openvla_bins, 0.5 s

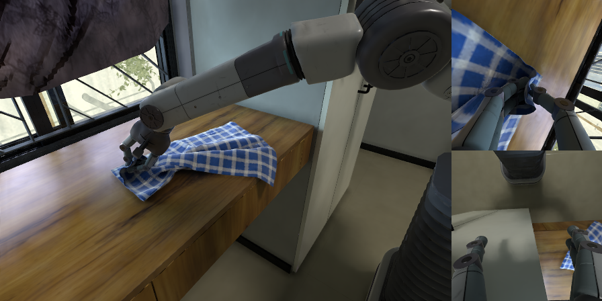R 391 -279 739, 3 85 53, -62 43 -66, 126, tips 0 -75 146, 12 74 147, -12 74 147. L -236 35 662, -58 60 56, -78 -60 -17, 0, tips 0 8 146, 12 -3 148, -12 -4 147. Camera 1250, -2 -85 -53

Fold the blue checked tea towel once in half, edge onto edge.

128 128 128 128 128 128 255 128 128 128 128 128 128 128 128 128 127 124 126 128 128 128 27 128 148 131 128 107 131 128 108 131
